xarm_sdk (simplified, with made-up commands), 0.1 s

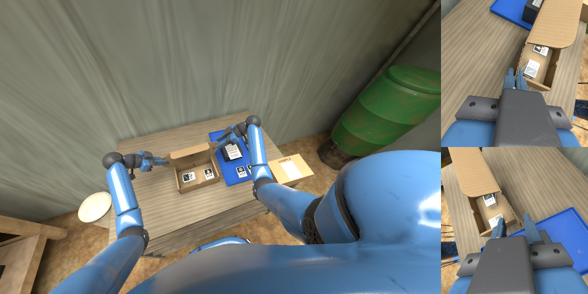R 610 -170 992, 20 72 -67, 96 -27 0, 40. L 594 143 970, 23 -70 -67, -95 -31 0, 6. Base. Head -17 52. Camera 103 -22 1631, 59 -18 -79, -29 -96 0
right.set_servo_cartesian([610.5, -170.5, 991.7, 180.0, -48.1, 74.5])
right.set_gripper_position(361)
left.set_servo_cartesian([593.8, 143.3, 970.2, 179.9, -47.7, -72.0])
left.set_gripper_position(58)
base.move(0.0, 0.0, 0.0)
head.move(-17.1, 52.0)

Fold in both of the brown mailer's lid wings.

right.set_servo_cartesian([609.0, -154.9, 978.1, 180.0, -48.0, 74.7])
left.set_servo_cartesian([593.4, 143.6, 970.6, 180.1, -47.9, -72.0])
left.set_gripper_position(1)
base.move(0.1, -0.1, 0.0)
